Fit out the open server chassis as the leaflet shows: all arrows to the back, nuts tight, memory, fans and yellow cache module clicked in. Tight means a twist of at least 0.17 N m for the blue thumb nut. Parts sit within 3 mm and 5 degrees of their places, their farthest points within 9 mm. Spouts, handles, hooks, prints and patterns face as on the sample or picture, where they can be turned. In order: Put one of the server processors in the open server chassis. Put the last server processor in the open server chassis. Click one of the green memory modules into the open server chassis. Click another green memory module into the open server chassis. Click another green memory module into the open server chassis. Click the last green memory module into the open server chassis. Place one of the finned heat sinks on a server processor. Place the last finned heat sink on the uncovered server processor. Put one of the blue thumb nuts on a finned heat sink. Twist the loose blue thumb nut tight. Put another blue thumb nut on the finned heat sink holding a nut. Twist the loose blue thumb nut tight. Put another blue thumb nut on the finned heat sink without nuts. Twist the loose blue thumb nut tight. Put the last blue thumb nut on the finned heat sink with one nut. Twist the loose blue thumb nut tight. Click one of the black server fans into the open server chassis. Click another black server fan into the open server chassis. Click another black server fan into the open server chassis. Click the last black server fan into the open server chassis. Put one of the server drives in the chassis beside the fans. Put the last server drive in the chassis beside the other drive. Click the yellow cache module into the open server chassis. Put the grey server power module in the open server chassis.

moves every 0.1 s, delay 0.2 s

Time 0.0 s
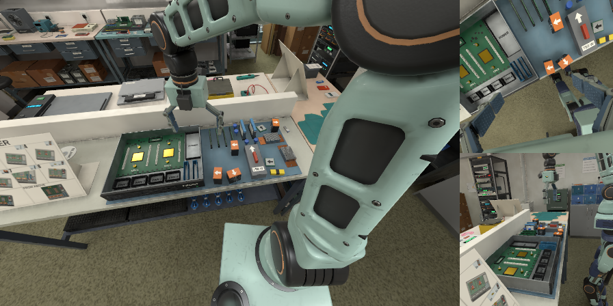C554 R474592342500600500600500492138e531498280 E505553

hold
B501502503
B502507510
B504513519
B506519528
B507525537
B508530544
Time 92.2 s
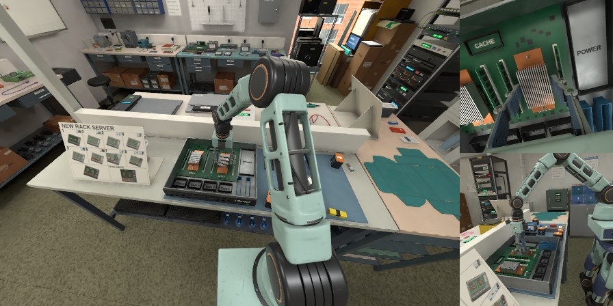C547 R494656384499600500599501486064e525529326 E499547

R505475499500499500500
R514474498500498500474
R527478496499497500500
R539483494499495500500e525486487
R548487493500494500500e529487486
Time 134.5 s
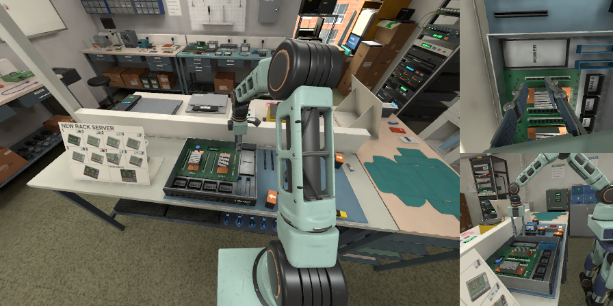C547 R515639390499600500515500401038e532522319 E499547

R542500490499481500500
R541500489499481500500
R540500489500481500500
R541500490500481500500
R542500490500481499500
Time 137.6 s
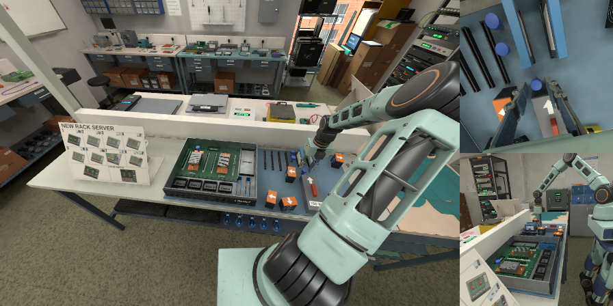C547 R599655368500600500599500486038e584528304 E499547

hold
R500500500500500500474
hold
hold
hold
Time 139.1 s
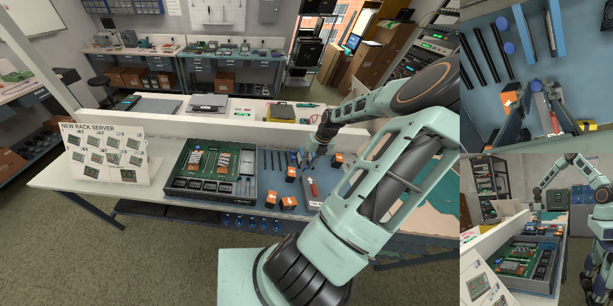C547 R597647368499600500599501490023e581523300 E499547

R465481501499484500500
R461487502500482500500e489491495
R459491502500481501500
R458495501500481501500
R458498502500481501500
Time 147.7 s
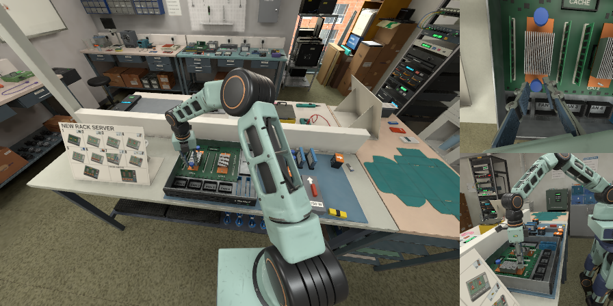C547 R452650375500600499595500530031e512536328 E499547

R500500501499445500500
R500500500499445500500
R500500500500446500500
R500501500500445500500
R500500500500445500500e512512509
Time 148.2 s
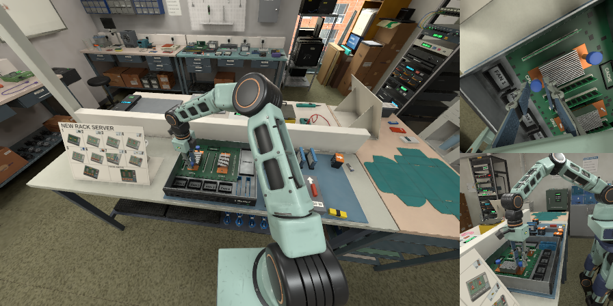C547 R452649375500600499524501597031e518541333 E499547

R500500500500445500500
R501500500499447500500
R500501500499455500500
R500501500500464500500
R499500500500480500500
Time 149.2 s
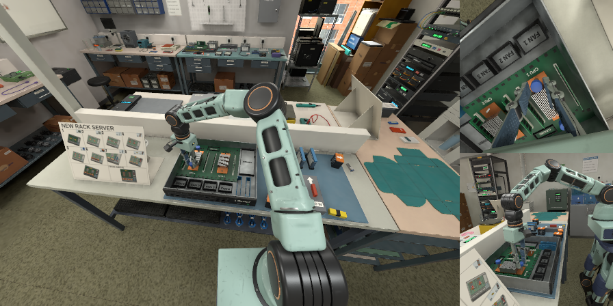C547 R452649375500600499410500543031e525549338 E499547

hold
hold
hold
R501500500500503500500
R501500500500516500500
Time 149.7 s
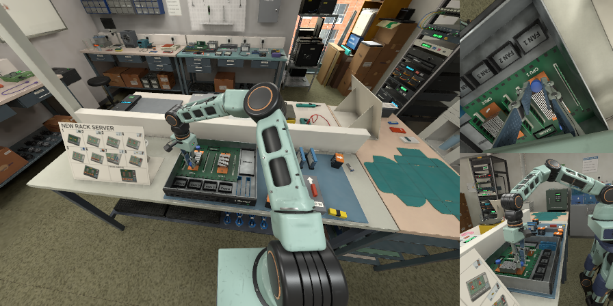C547 R452649375500600499410500543023e525549338 E499547

R501500500500531500500e498496498
R500500500501542500500
R500500500501550500500
R501500500501553500500
R501500500501553500500
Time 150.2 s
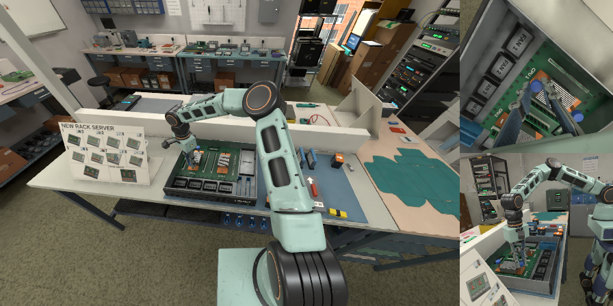C547 R452649375500600499434500575023e523547337 E499547

R501500500501553500500e491490493
R500500500501553499500
R500500500501553499500
R500500500501553499500
R501500499501553499500
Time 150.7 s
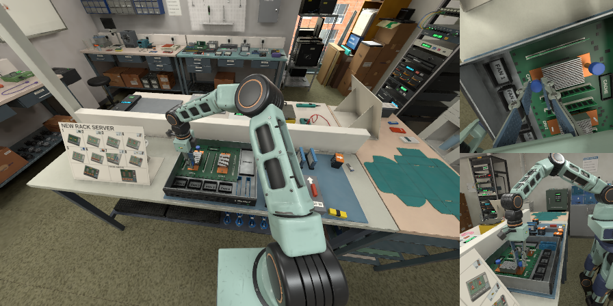C547 R452649375499600499527501596023e518541333 E499547

R500500499501553499500e488492491
R500500499500553499500
R500500500500553499500
R500500499500553499500
R500500499500553499500
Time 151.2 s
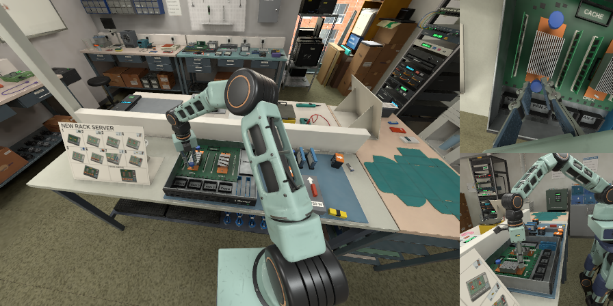C547 R452650375498600499596502529023e513536328 E499547

R500500499500553499500
R500500499500553499500e487496492
R500500500499553499500
R500500500499553499500
R500500500499553499500
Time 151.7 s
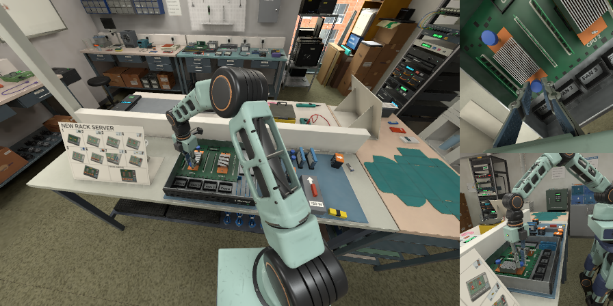C547 R452650375499600500577501436023e506533323 E499547

R500500500499553499500
R500500500499552499500
R500500500499551500500
R500500500499545500500e491501495
R500500500499534500500
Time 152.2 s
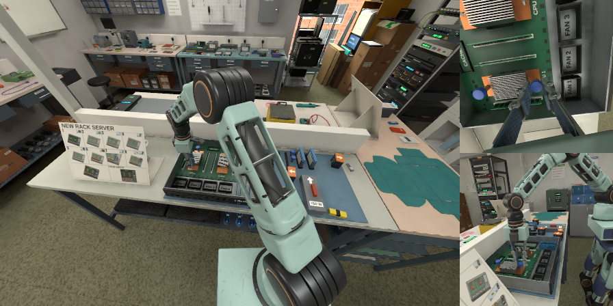C547 R452650375499600500489500401023e498531317 E499547

R500499500499519500500
R500499500499507500500
hold
hold
R500500500499484500510
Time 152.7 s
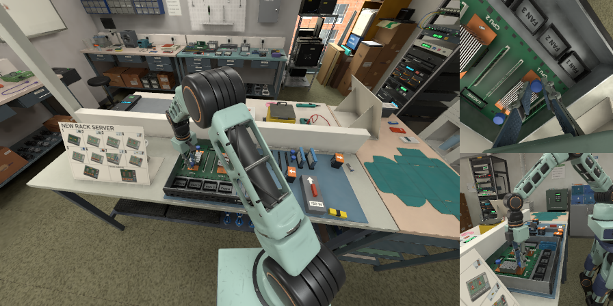C547 R452650374500600500440500420023e494531315 E499547

R500500500499468500508
R500500500499457500500
R500500500499451500500
R500500500499448500500e516503512
R500500500499447500500
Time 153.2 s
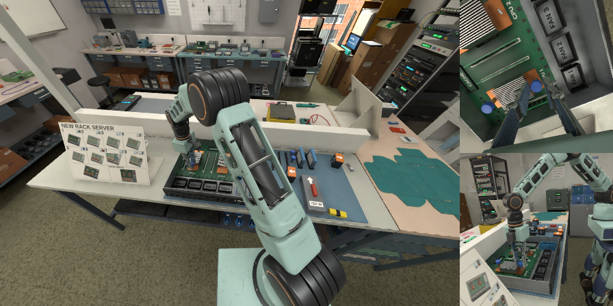C547 R452650374500600500477500403031e497531317 E499547

R501500500500447500500
R500500500500447500500
R500500500499447500500
R500501500499447500500
R500500500500447501500e515506511
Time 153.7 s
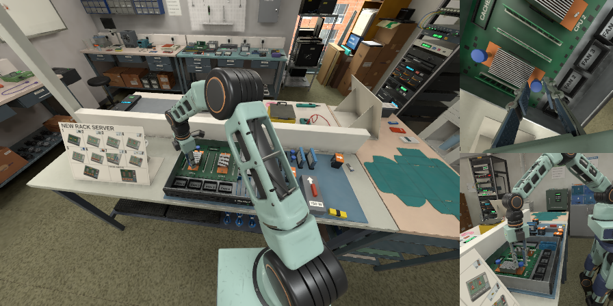C547 R452650375500600500569500427031e504533322 E499547

R500500500500448501500
R501500500500447500500
R500501500499447500500
R500500500499447500500
R500500500500448500500e513509510
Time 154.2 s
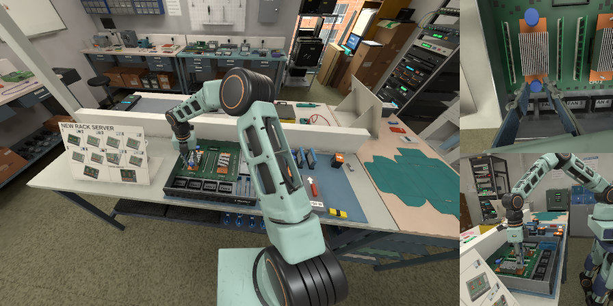C547 R452650375500600500598501518031e511536327 E499547

R499500500500448500500
R500500500500447500500
R500500500500447500500
R501500499500448500500
R500501500500447500500e512512510
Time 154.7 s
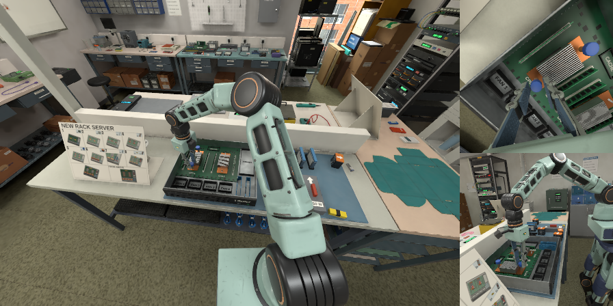C547 R452649375500600500538501592031e518540332 E499547

R500501501500447500500
R500501500499447500500
R500500499500449500500
R500500500500456500500
R500500500500466500500e506509505
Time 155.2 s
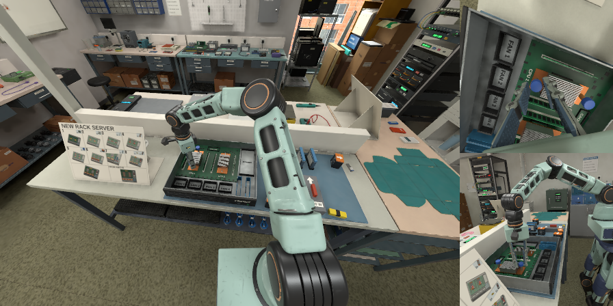C547 R452650375500600499444500583031e523546336 E499547

R499500500500481500500
hold
hold
R500500500500500500481
hold
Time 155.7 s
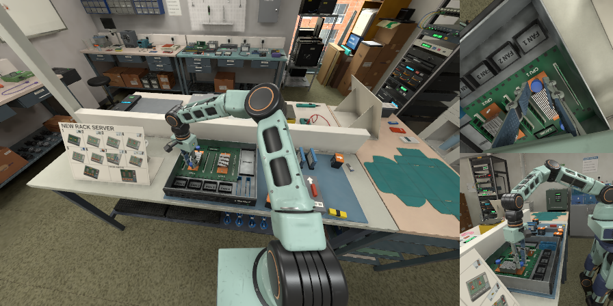C547 R452649375500600500410500544031e525549338 E499547

hold
hold
hold
hold
R501500500500503500500
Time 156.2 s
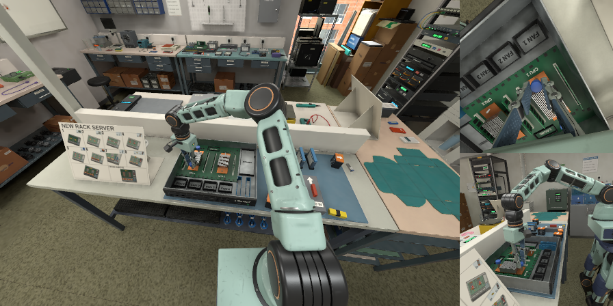C547 R452649375500600500410500544023e525549338 E499547

R501500500500516500500
R500500500500531500500
R500500500500543500500
R500500500500550500500e493491494
R501500500500552500500
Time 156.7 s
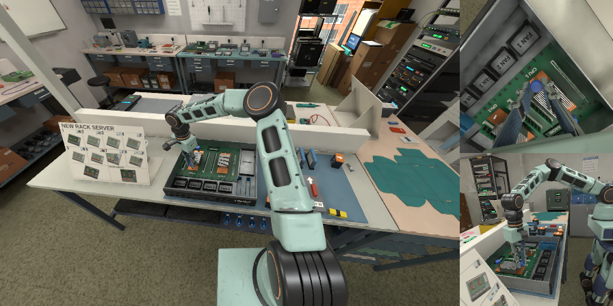C547 R452650375500600500423500564023e524548337 E499547

R501500500500553500500
R501500500500553500500
R501500500501553500500e490490492
R500500500501552499500
R500500500500553499500
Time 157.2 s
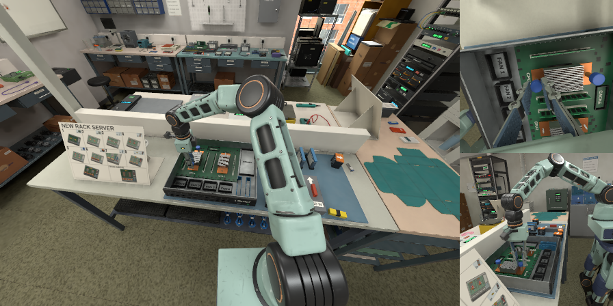C547 R452650375499600499509501600023e519542333 E499547

R501500499500553499500
R501500499501553499500
R500500499500553499500e489492492
R500500499500553499500
R500500499500553499500
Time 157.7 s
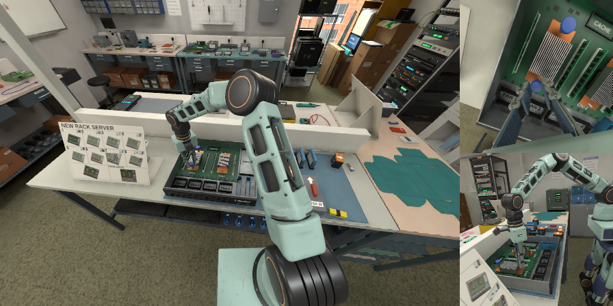C547 R452650375499600499588501547023e513537329 E499547

R500500499500553499500
R500500499500552499500
R500500499500552499500e488497491
R500500499500553499500
R500500500500553499500
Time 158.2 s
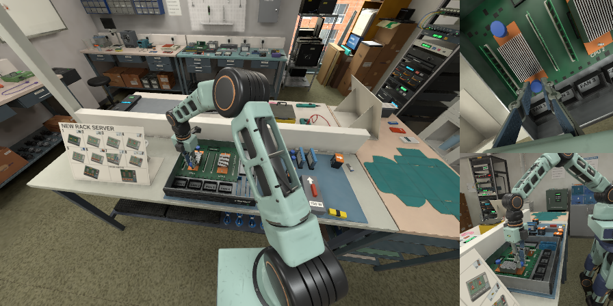C547 R452650375499600500587501451023e506534324 E499547

R500500500500553499500
R500499500499553499500
R500499500499553499500
R500499500500552499500
R500499500499544500500e491500495
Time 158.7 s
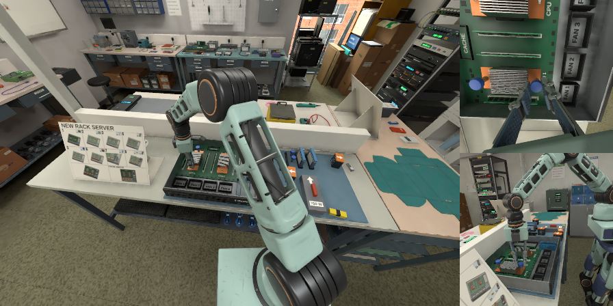C547 R452650375499600500507500400023e499531319 E499547

R500499500499534500500
R500499500500519500500
hold
R500499500499501500500
hold
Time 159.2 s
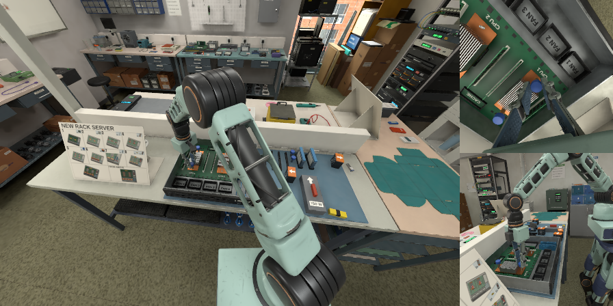C547 R452650374500600500440500420023e494531315 E499547

hold
R500499500499484500510
R500499500499468500508
R500500500499457500500
R500501500500451500500e514502511
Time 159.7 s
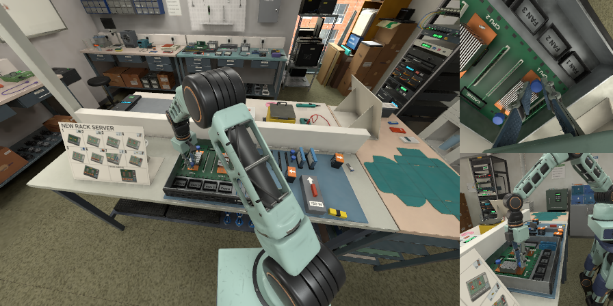C547 R452650374500600500447500415025e495531315 E499547

R500501500500447500500
R501500500500447500500
R500500500499447500500
R500500500499447500500
R500501500499447500500
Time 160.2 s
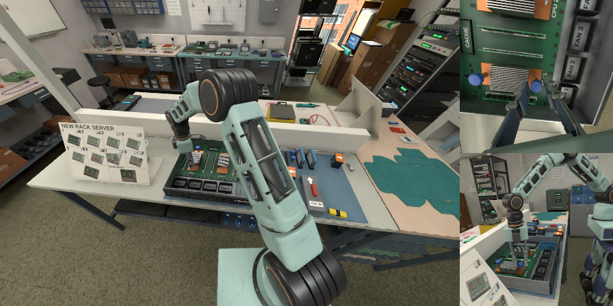C547 R452650374500600500534500406031e501532320 E499547

R500500500500447500500e515505511
R500500500500447501500
R501500500499448500500
R500501499499448500500
R499500500500447500500
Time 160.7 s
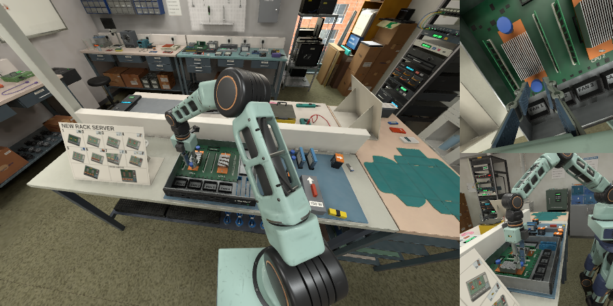C547 R452650375500600500598500478031e509535326 E499547

R501500500500448500500
R500500500500447500500e514510510
R500500500500447500500
R500500500499448500500
R500500500499447500500
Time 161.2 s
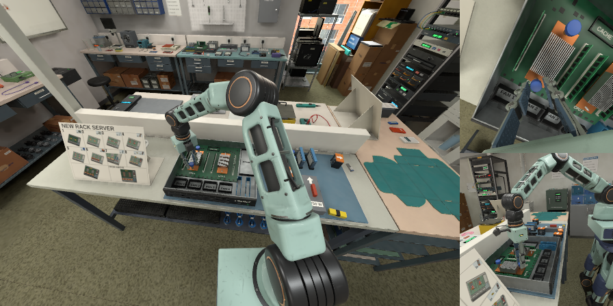C547 R452650375500600500572500570031e515539330 E499547

R500501500500447500500
R500500500500447500500e512511509
R500500500500447500500
R500501500499447500500
R500501500499448500500
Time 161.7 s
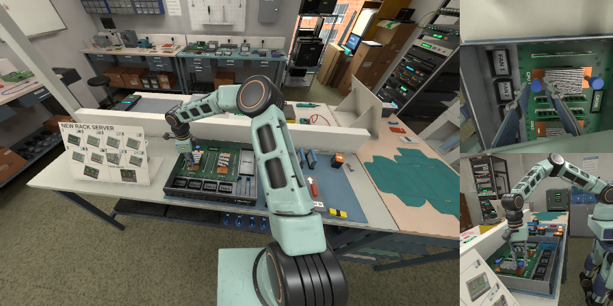C547 R452650375500600500481500598031e521544335 E499547

R500500500500456500500
R500500500500467501500
R499499500500481501500
R500500500500493500500e503504502
hold
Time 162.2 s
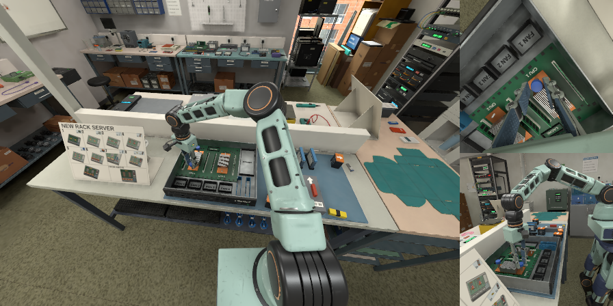C547 R452650375499600500414500550031e525549338 E499547

R500500500500501500481
R500500500
hold
hold
hold
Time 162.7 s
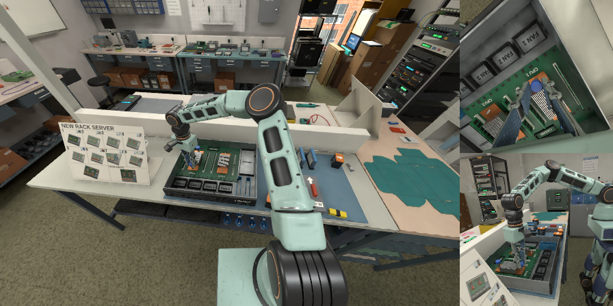C547 R452649375499600500411499545024e526550338 E499547

hold
R500500500500502500500
R500500500500515500500
R500500500500531500500
R500500500500543500500
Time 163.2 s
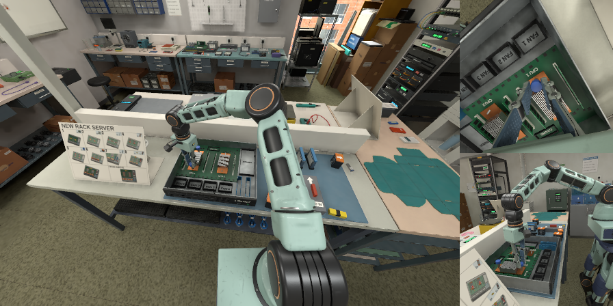C547 R452649375499600500411499546023e526550338 E499547

R500500500500549500500
R500500500500552500500e492491494
R500500500500553499500
R500500500500553499500
R500500500500552499500
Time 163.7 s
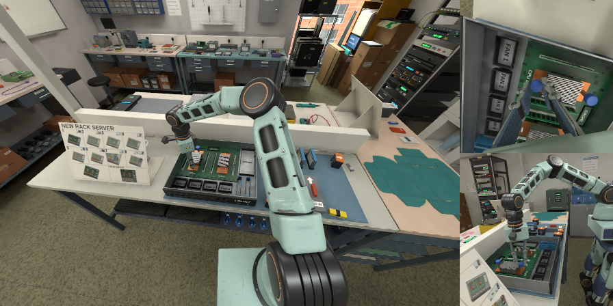C547 R452650375499600500470500596023e522545335 E499547

R500500500500552499500e490491492
R500500500500553499500
R500500500500553499500
R500500500500553499500
R500500500500553499500e489493492
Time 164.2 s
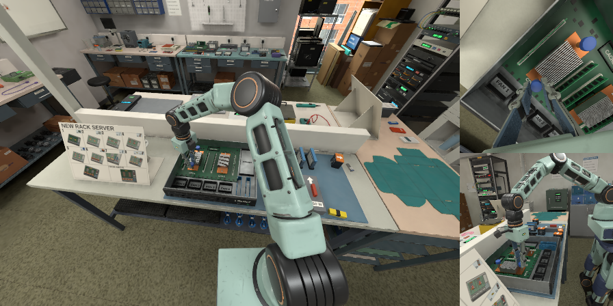C547 R452650375499600499564501577023e516539331 E499547

R500500499500553499500
R500500499500553499500
R500500499500552499500
R500500500500552499500
R500500500500553499500
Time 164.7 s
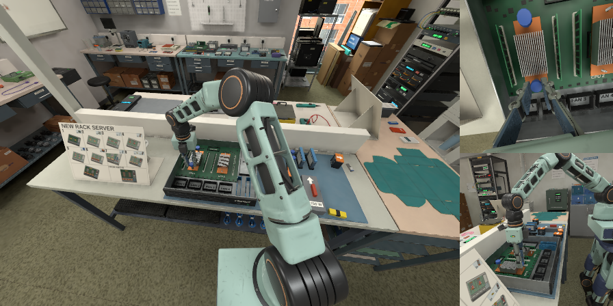C547 R452650375499600499599501488023e509535326 E499547

R500500500500554499500e488497492
R500500500500553499500
R500500500500552499500
R500500500500552499500
R500500500500553500500
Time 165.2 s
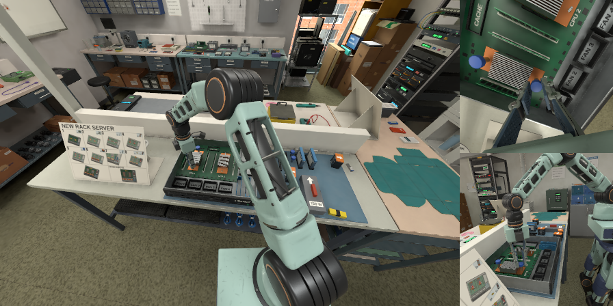C547 R452650375499600499544500410023e503533321 E499547

R500500500500552500500
R500500500500544499500
R500500500500534500500
R500500500500519500500
hold
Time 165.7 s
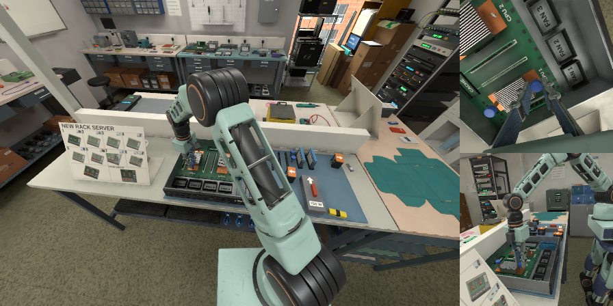C547 R452651375500600499453499411023e495531316 E499547

R500500500500501500500
hold
hold
R500500500500484500510
R500500500500468500508
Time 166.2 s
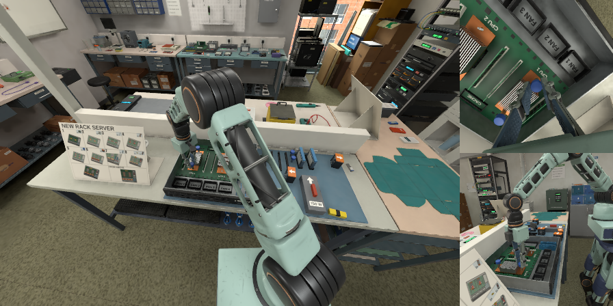C547 R452651374500600499439499421023e494531315 E499547

R500500500500457500500
R500500500500451500500
R500500500499448500500
R500500500499447500500
R500500500500447500500
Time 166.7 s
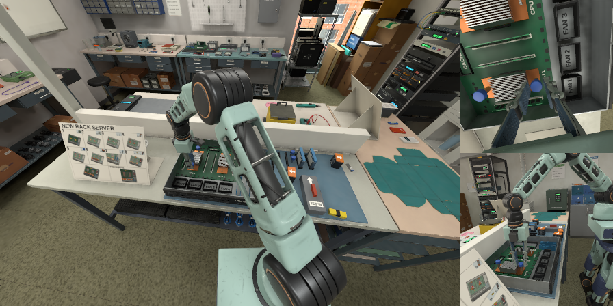C547 R452651374500600499504499400031e498532318 E499547

R500500500500447500500e515504510
R500501500500447500500
R501501501500448500500
R500500500500447500500
R500500499499447500500
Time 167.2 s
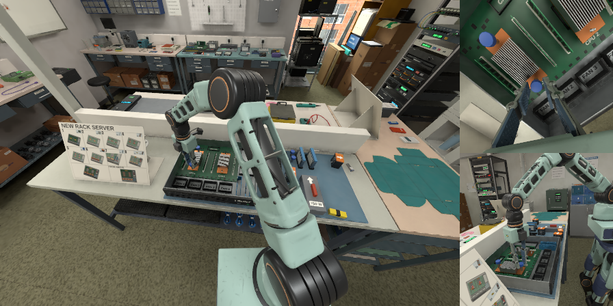C547 R452650374500600500586500449031e505533323 E499547

R500500500499447500500e515507511
R500500500500447500500
R500500500500447500500
R500501499499447500500
R500500500499447500500e514510510
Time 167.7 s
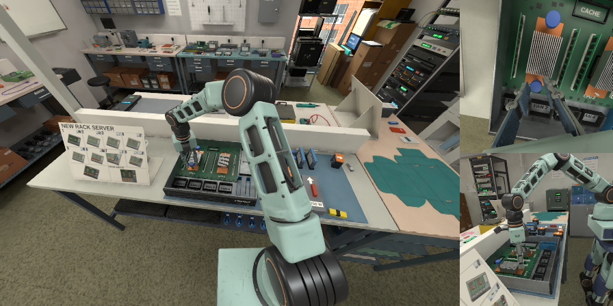C547 R452650374500600500590500545031e512536328 E499547

R500500501500448500500
R500500500500448500500
R500500500500448500500
R500500500500447500500
R500500500499447500500e512513509
